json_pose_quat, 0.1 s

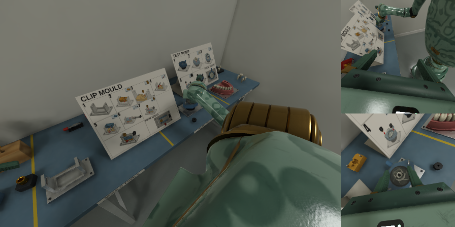R 363 -660 89, 38 -63 -68, -86 -51 -1, 47. L 382 53 278, -29 -84 -46, -81 47 -35, 110. Base. Camera 102 -68 552, 42 -59 -69, -82 -58 0
{"right": {"position": [0.363, -0.660, 0.089], "rotation": [0.194, 0.795, -0.457, 0.348], "gripper": 0.047}, "left": {"position": [0.382, 0.053, 0.278], "rotation": [0.352, 0.347, -0.782, 0.380], "gripper": 0.110}, "base": [0.000, 0.000, 0.000]}

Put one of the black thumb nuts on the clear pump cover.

{"right": {"position": [0.360, -0.658, 0.109], "rotation": [0.196, 0.816, -0.436, 0.325], "gripper": 0.040}, "left": {"position": [0.381, 0.053, 0.279]}}
